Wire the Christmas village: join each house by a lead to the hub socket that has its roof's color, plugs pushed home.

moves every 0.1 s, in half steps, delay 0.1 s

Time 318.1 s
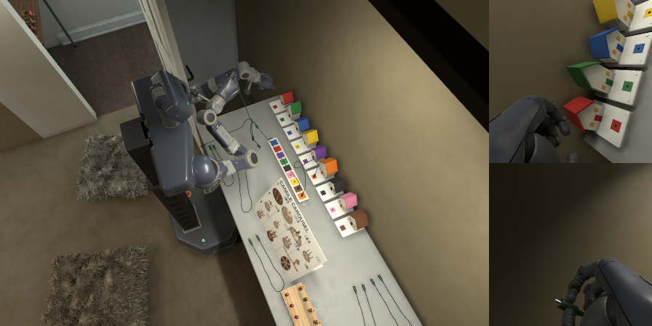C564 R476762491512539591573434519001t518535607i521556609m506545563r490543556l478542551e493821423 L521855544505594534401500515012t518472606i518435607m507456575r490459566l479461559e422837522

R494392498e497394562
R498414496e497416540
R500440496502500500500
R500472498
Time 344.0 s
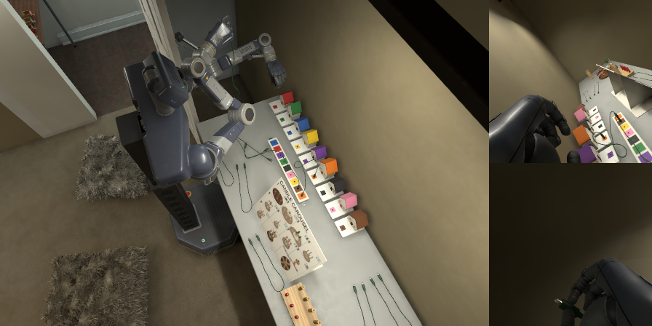C564 R474706499513539591572433518002t519534607i519556608m506545563r490543556l478542551e489773438 L532816511519587453467550580012t518472606i518435607m507456575r490459566l479461559e449800528

R500538494e500532500 L498538496e504532502
R500540496e500532500 L500538496e506532502
R498540496e500532502 L500538498e506532502
R498542496e500534500 L498540498e504534500
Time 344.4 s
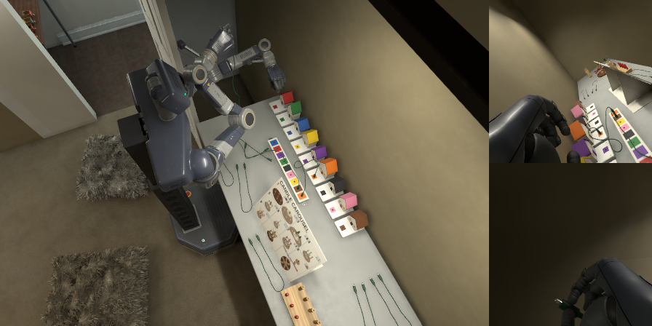C564 R474714498513539591572433518002t519534607i519556608m506545563r490543556l478542551e489781438 L532824511519587454467550580012t518472606i518435607m507456575r490459566l479461559e449808528

R498538496e500530500 L498538498e504532500
R498530496e498526502 L498532496e504530502
R498522496e496518504 L498522496e504526504
R498512496 L498510496e504512504
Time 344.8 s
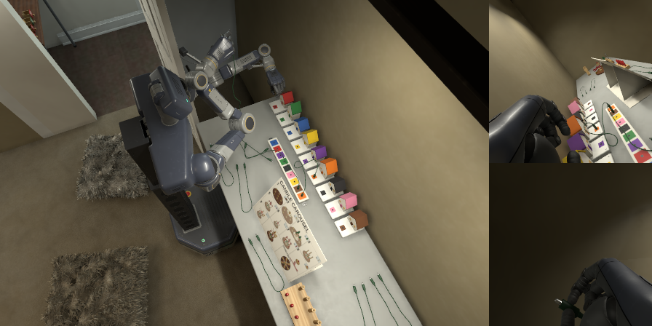C564 R474722499513539591572433518002t519534607i519556608m506545563r490543556l478542551e488788439 L532832511519587453467550580012t518472606i518435607m507456575r490459566l479461559e449816528

hold
hold
hold
hold
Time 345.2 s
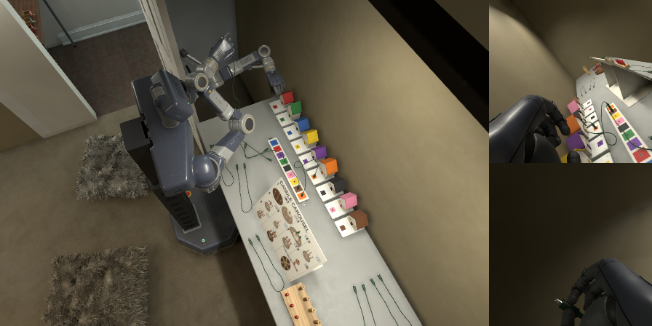C564 R474722498513538591572433518002t519534607i519556608m506545563r490543556l478542551e488789439 L532832511519587454467550580012t518472606i518435607m507456575r490459566l479461559e449817528

hold
hold
R496506496
R488524497500492500500
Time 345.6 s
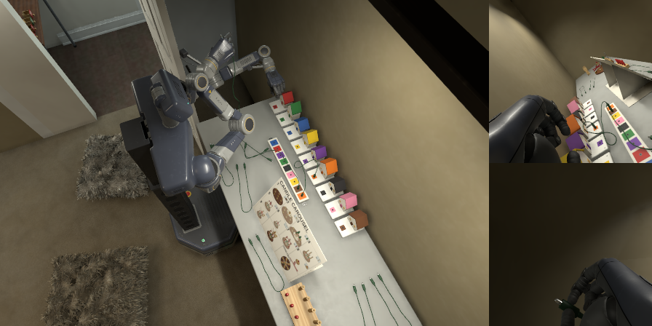C564 R474723499513538591572433518002t519534607i519556608m506545563r490543556l478542551e488789439 L532832511519587454467550580012t518472606i518435607m507456575r490459566l479461559e449817528

R476544498500484500500
R464562501500476500500
R452574504500472500500
R450576506500470500500
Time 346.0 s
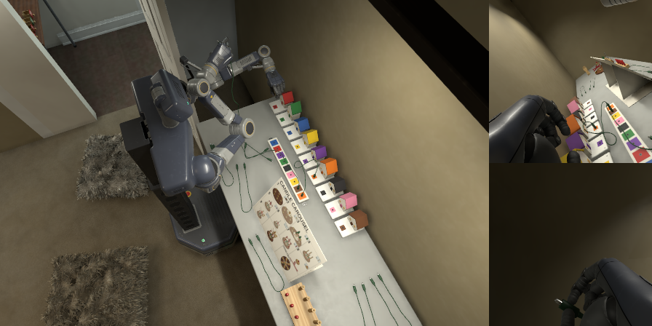C564 R468733499500539592569433528002t519534607i519556608m506545563r490543556l478542551e488802436 L532832511519587454467550580012t518472606i518435607m507456575r490459566l479461559e449817528

R452570506500470500500e504564476
R462554503500478500500e506548477
R476538500500486500500
R486520497500492500500
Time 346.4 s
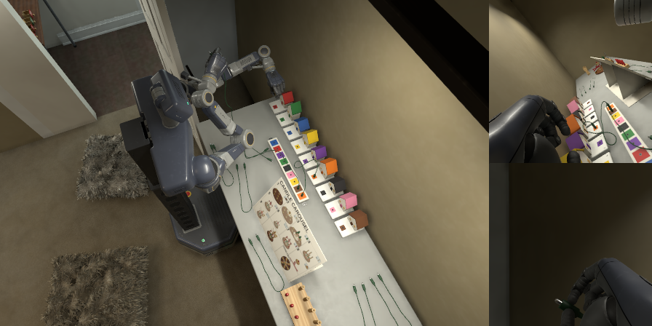C564 R458746501483539591563434540002t519534607i519556608m506545563r490543556l478542551e488814431 L532832511519587454467550580012t518472606i518435607m507456575r490459566l479461559e449817528

hold
hold
R500502498
hold
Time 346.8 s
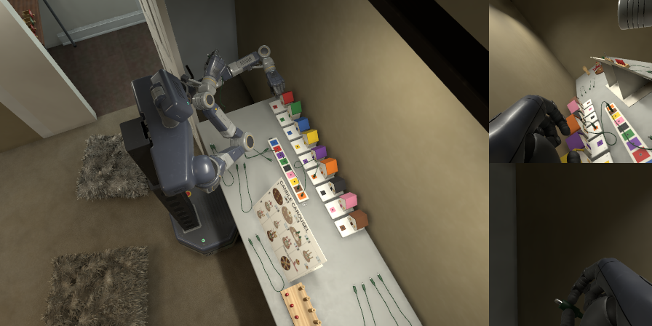C564 R457748501481539590562434542002t519534607i519556608m506545563r490543556l478542551e488815431 L532832511519587454467550580012t518472606i518435607m507456575r490459566l479461559e449817528

hold
R509492489498496496500
R521492482494492494500t500505498r500500501
R534532475489488491500m500500501l500500501
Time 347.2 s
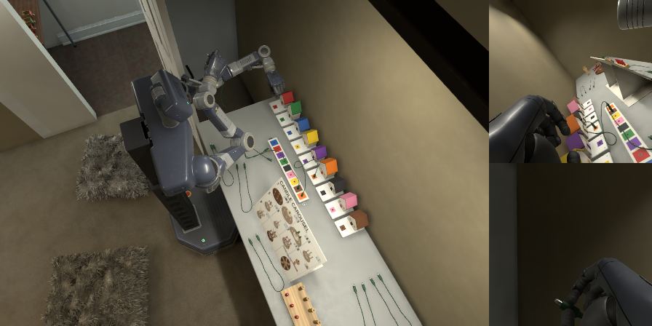C564 R459747500480540589560433544002t519534607i519556608m506545563r490543556l478542551e491814430 L532832511519586453467550580012t518472606i518435607m507456575r490459566l479461559e449817528

R544580469485482487500i500496497
R542606469483478487500t500504498m500500502r500499501l501499501
R534612473481478487500
R521616480481478489500t500505498
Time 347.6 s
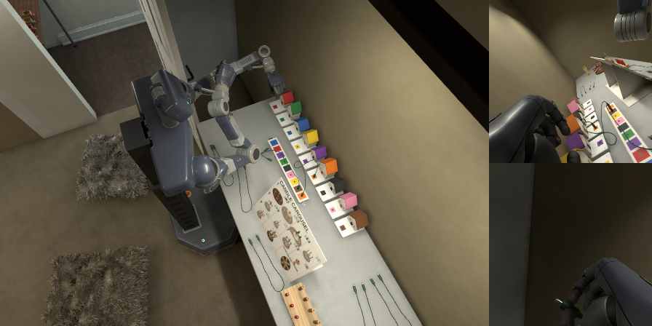C564 R467764494472552581548435559002t519534607i519556608m506545564r490542557l478541552e496829414 L532832511519587454467550580012t518472606i518435607m507456575r490459566l479461559e449817528

R511618485481478491500i501496498e500560422
R505620490479478492500t500504498r500500501l500500501
R501622492479478492500
R496622496479476492500m500500501
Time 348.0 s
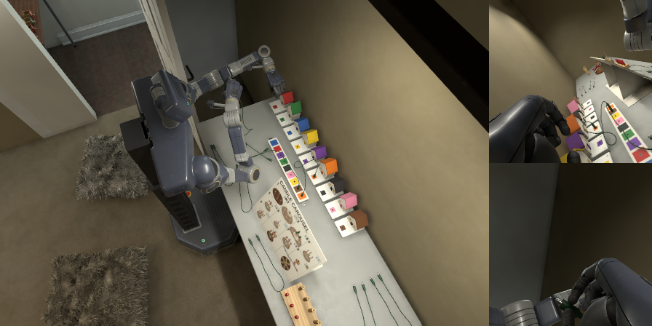C564 R470791491464565567533442574002t519534607i519556608m506545565r490542558l478541552e493842397 L532832511519587454467550580012t518472606i518435607m507456575r490459566l479461559e449817528

R490620499479476494500
R482618501479476494500
R476618504477476494500
R473618508477476494500
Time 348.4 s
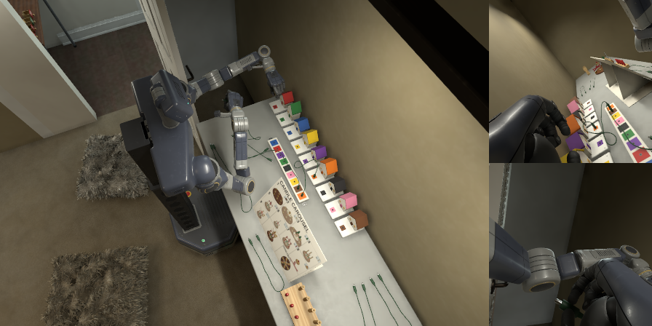C564 R467817491457576549516453587002t519534607i519556608m506545566r490542558l478541553e487849389 L532832511519587454467550580012t518472606i518435607m507456575r490459566l479461559e449817528

R469618510479476494500
R463616513479476494500
R461614513478476496500t500505498
R459612515478478496500t501506497i501495497m500500499r500501499l500500499
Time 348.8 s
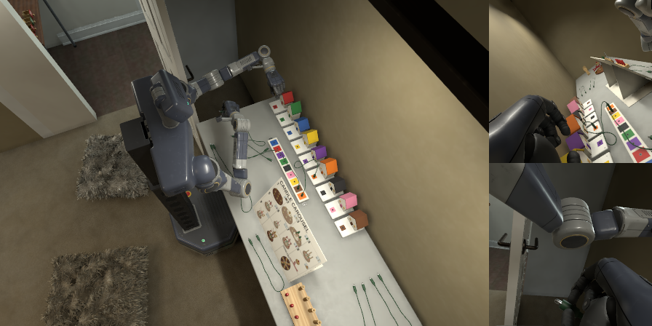C564 R460843494453584527497468595002t519534607i519556608m506545566r490542558l478541553e484850389 L532832511519587454467550580012t518472606i518435607m507456575r490459566l479461559e449817528

R457612517480478496500t501507497i501494497m500500498r500501498l500501499
R453612518482478495500i501493497l500501498e509486533
R453610518482478495500t500508496i501493496m500500498
R453608520482480495500r500500499
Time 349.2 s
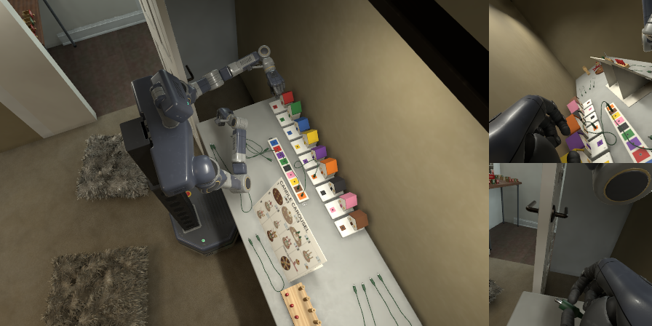C564 R450868497452588505480484597002t519534607i519556608m506545564r490543557l478542551e485847396 L532832511519587454467550580012t518472606i518435607m507456575r490459566l479461559e449817528

R451606520484480495500
R455604517486482497500
R461596515488484497500
R475576508492490497500
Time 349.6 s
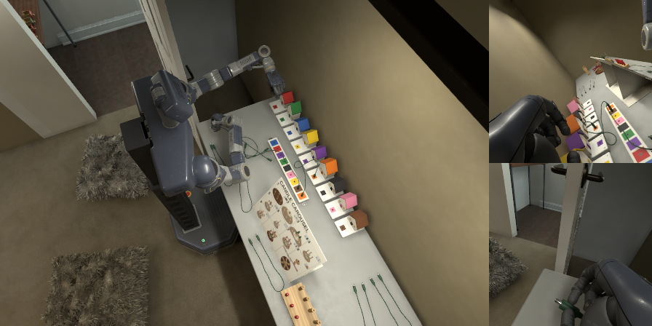C564 R440891501455588486465497594002t519534607i519556608m506545563r490543556l478542551e481843410 L532832511519587454467550580012t518472606i518435607m507456575r490459566l479461559e449817528

R490554503
R498530500500500500500
Rt501506497i501495498
Rt500504498i500497499
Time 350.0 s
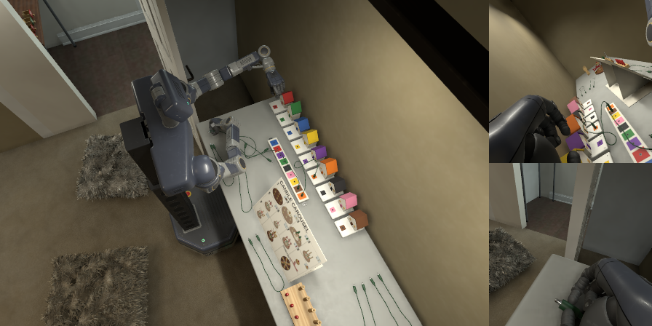C564 R438901502456588482462500592002t519534607i519556608m506545563r490543556l478542551e478842413 L532832511519587454467550580012t518472606i518435607m507456575r490459566l479461559e449817528

Rm500500501r500500501l501499501
Rm500500502r500499502l501499502
Ri501496498
hold
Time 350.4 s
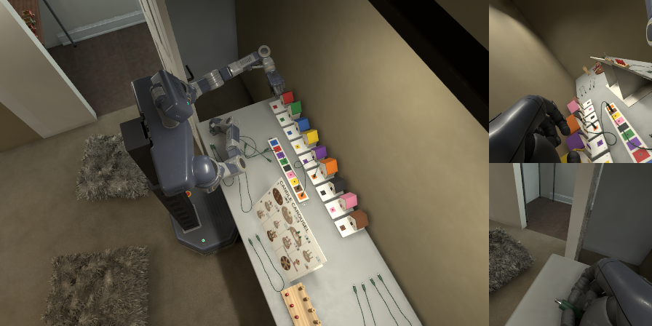C564 R438900503456588483462500593002t519534607i518556609m506545564r490542557l478541552e478842413 L532832511519587454467550580012t518472606i518435607m507456575r490459566l479461559e449817528

R500500500
hold
hold
hold
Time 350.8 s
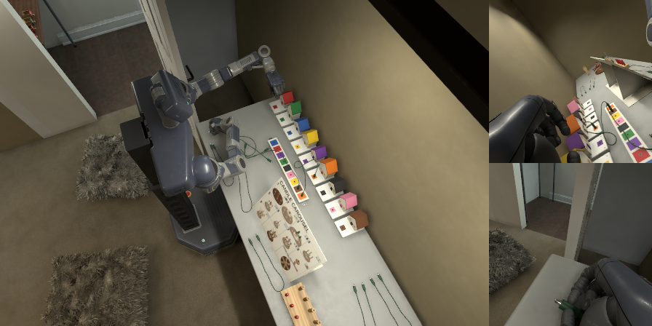C564 R438900503456588483462500593002t519534607i519556609m506545565r490542558l478541553e478842413 L532832511519587454467550580012t518472606i518435607m507456575r490459566l479461559e449817528

R498508498
R498516498
R500516498
R500510498
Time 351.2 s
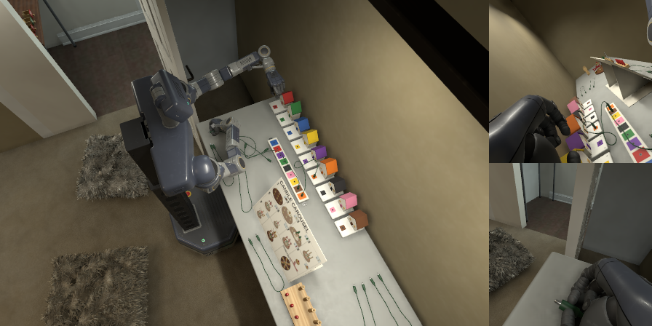C564 R438903503456588483462500593002t519534607i519556609m506545565r490542558l478541553e477842413 L532832511519587454467550580012t518472606i518435607m507456575r490459566l479461559e449817528

R500506498
R500506498t500505498m500500501
Rt500506497i501495497m500499500
Rm500500499r500501499l500501499
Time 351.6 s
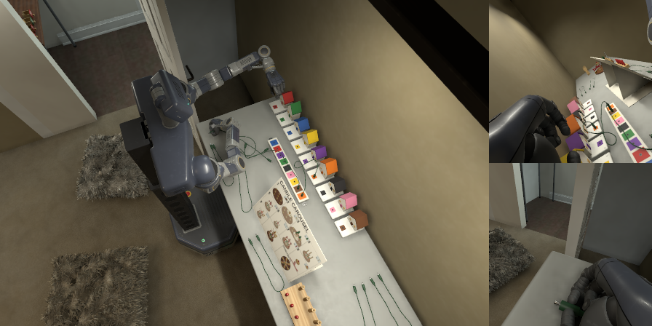C564 R438903503456588483462499593001t519534607i519556608m506544565r490542558l478541553e477842414 L532832511519587454467550580012t518472606i518435607m507456575r490459566l479461559e449817528

Rt500507497i501494497r500501498
R500502498m500501498
Rl500500499
hold
hold
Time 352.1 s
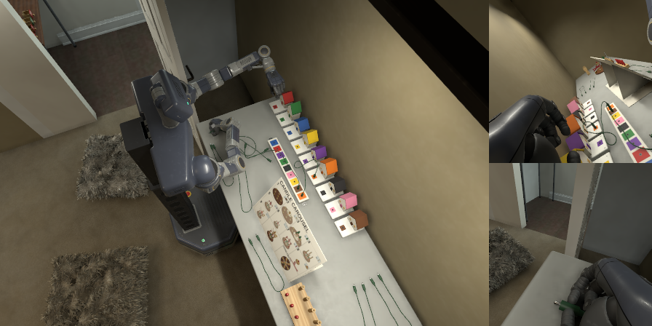C564 R438903503456588483462500593002t519534607i519556608m506545563r490543556l478541551e477842414 L532832511519587454467550580012t518472606i518435607m507456575r490459566l479461559e449817528

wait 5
Rt500503499i500497499
Rt500499500i500501500
Rt500498500i500502500
Rt500496500i500503500
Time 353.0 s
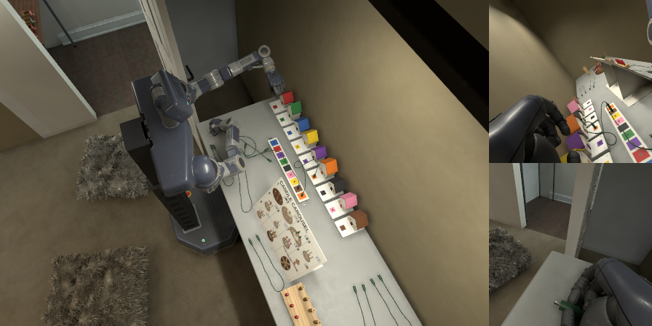C564 R438903503456588483462500593003t519533606i519557608m506545563r490543556l478541551e477842413 L532832511519587454467550580012t518472606i518435607m507456575r490459566l479461559e449817528

Rt500495500i500504500
Rt499493500i499508499m500499504r500498502l501499502
Rt499497500m500498507r500499504l500499503
Rt499500500m500498508l501497504
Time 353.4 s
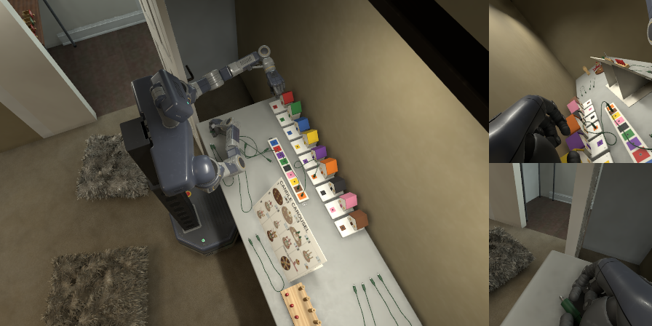C564 R438903503456588483462500593012t518527606i518564608m506544566r490541558l478541553e477842413 L532832511519587454467550580012t518472606i518435607m507456575r490459566l479461559e449817528

Rm500500506r500499506l501499505
Rm500501504r500499505l500500503
Rm500501503r500499505l500500503
Rm500500502r500500502
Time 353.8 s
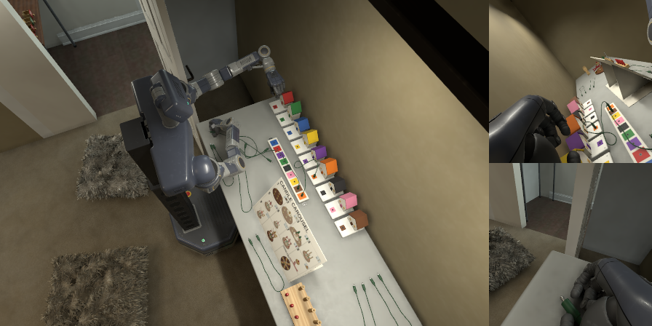C564 R438903503456588483462500593012t518528606i518566607m506544573r490540564l478540557e477842413 L532832511519587454467550580012t518472606i518435607m507456575r490459566l479461559e449817528

R502488500r500500502
R506472502l501500502
R516456505
R525444508
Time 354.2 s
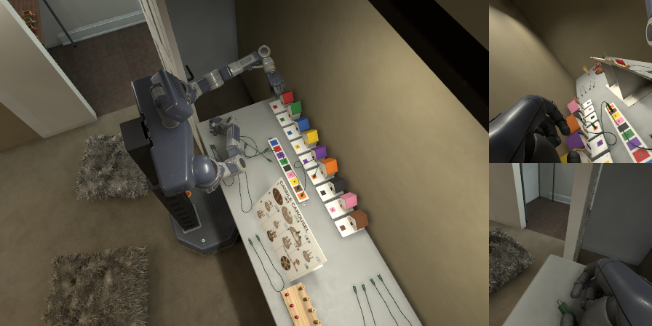C564 R440897503456588483462500593011t518528606i518566607m506544574r490540566l479539560e479841413 L532832511519587454467550580012t518472606i518435607m507456575r490459566l479461559e449817528

R531444512
R531452512
R527458512
R521460508
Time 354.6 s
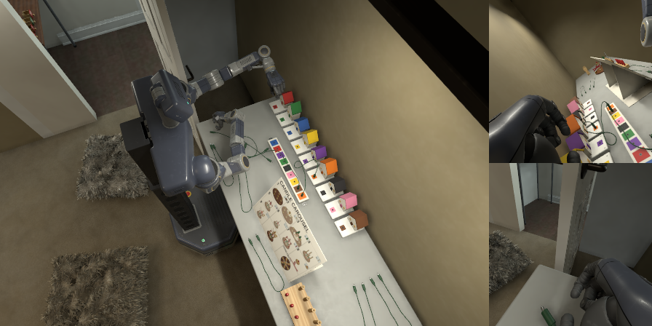C564 R446886506456588483462500593011t518528606i518566607m506544574r490540566l479539560e483838415 L532832511519587454467550580012t518472606i518435607m507456575r490459566l479461559e449817528

R512474503
R504492500
R500500498
hold
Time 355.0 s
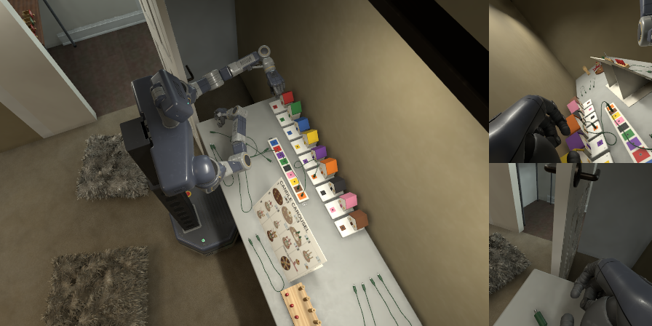C564 R448882507456588483462500593011t518528606i518566607m506544574r490540566l479539560e484837415 L532832511519587454467550580012t518472606i518435607m507456575r490459566l479461559e449817528

hold
R502498494500510500500
R507492485500524500500
R510486477500538498500
R512482473500548498500e507536433
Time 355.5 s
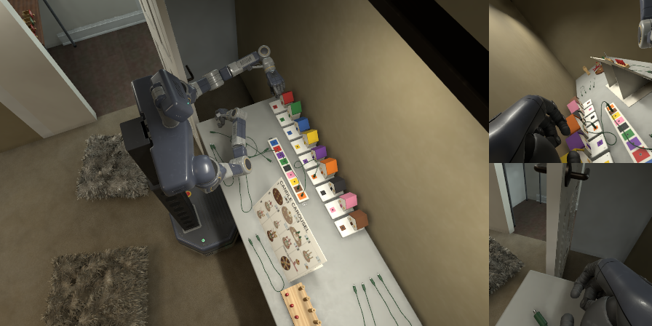C564 R450880505454588490478500598011t518528606i518566607m506544574r490540566l479539560e485842408 L532832511519586453467550580012t518472606i518435607m507456575r490459566l479461559e449817528

R510486471500552500500
R506494473500552502500
R497510482500540500500
R489528493500522500500
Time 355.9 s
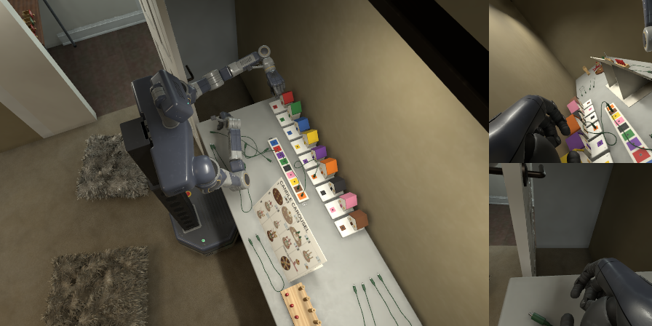C564 R451879500453588507514500599011t518528606i518566607m506544574r490540566l479539560e481850394 L532832511519587454467550580012t518472606i518435607m507456575r490459566l479461559e449817528

R490528497
L500502498
hold
hold
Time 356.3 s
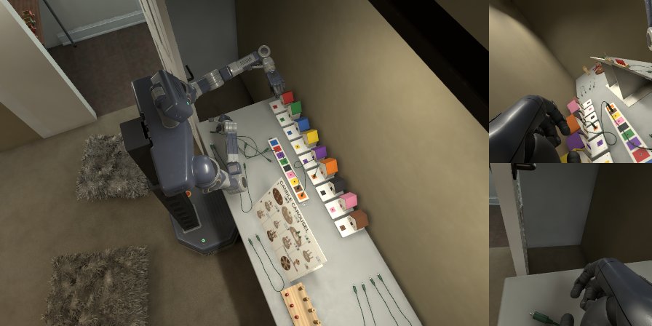C564 R450883500453588508517500599011t518528606i518566607m506544574r490540566l479539560e479851393 L532832511519586453467550580012t518472606i518435607m507456575r490459566l479461559e449817528

R484516499
R466534503
R456554503
R458566505500502498500
